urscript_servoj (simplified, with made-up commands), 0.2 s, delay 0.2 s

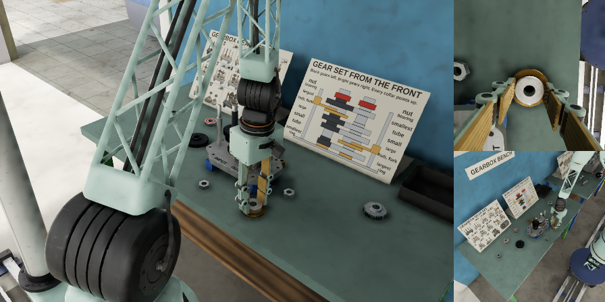R joints -18 39 135 0 6 -62, 543 167 36, 0 0 -100, -99 17 0, 51. Torso joints 155. Camera -160 -394 798, 61 57 -55, 69 -73 0
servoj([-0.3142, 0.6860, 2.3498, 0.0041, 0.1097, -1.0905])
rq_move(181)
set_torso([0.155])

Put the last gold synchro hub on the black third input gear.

servoj([-0.3156, 0.6468, 2.3438, 0.0025, 0.1554, -1.0877])
rq_move(196)
